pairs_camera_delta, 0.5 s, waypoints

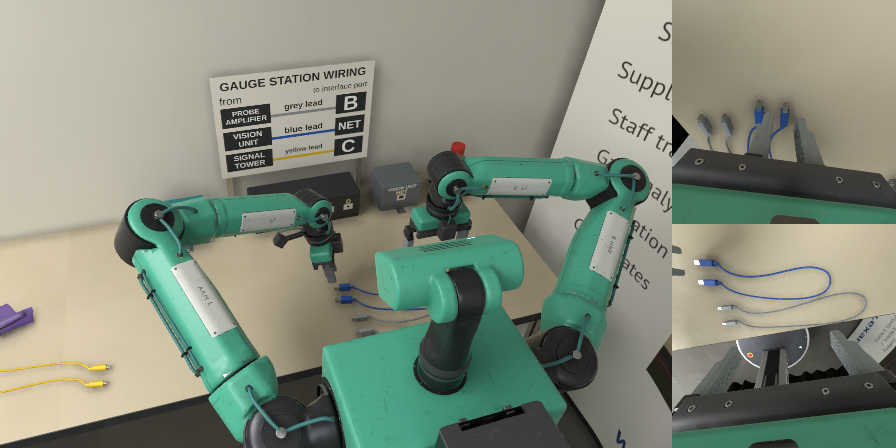R 208 61 1208, -3 74 67, 96 -17 24, 110. L -11 118 1361, 21 73 65, 2 -67 74, 26. Base. Camera 1927, 3 -74 -67

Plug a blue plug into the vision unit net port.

R: position x=+0 y=+0 z=+0 rotation rx=+0.1 ry=+0.0 rz=+0.0 | L: position x=+20 y=+9 z=+10 rotation rx=+0.2 ry=-3.0 rz=-4.4 | base forward=+0 left=+0 turn_left=+0.0
